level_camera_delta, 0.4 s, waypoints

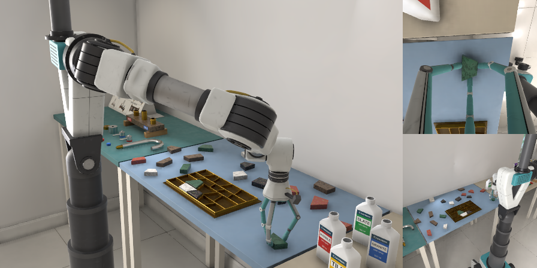R 229 732 1183, 0 100 0, -100 0 -3, 41, tips 0 -28 199, 23 14 199, -22 13 199. Base. Camera 752, 0 31 95, 100 0 0

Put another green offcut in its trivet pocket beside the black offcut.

R495467508500500500485t500512497i485489495m513492496
